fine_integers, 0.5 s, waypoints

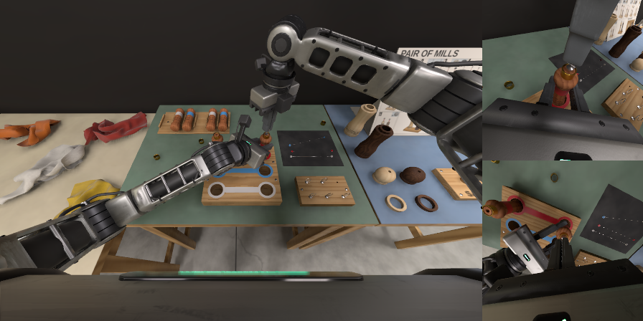R 457 -76 167, -2 3 -100, 58 -82 -4, 1. L 458 -78 89, 63 -62 -47, -70 -71 0, 27. Base. Head 0 55. Camera 112 0 487, 57 0 -82, 0 -100 0
45732,-7558,16653,-29616,-9401,153,144,45802,-7770,8920,22192,-9177,13376,2678,0,0,0,5,9586

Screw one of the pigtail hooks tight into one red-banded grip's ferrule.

45710,-7622,16651,-30170,-7666,161,2644,45836,-7760,8929,22210,-9148,13333,1703,20,-1,-1,1,9583
